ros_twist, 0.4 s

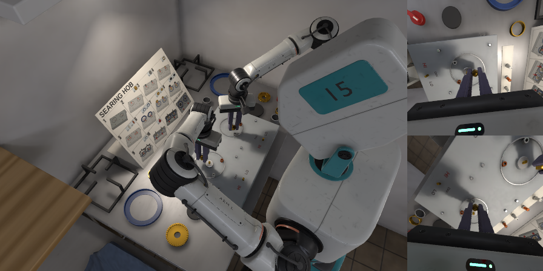R 434 -187 104, 0 0 -100, 74 68 0, 16. L 449 7 103, 0 0 -100, 98 19 0, 16. Base. Camera 103 452 1032, 35 -46 -81, -80 -60 -1

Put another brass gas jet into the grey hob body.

right_twist: {linear: {x: 0.044, y: -0.049, z: -0.006}, angular: {x: 0.01, y: 0.01, z: 0.65}}
right_gripper: {position: 0.000}
left_twist: {linear: {x: -0.054, y: -0.028, z: -0.011}, angular: {x: 0.00, y: 0.01, z: 1.04}}
left_gripper: {position: 0.000}
cmd_vel: {linear: {x: 0.000, y: 0.000}, angular: {z: 0.000}}
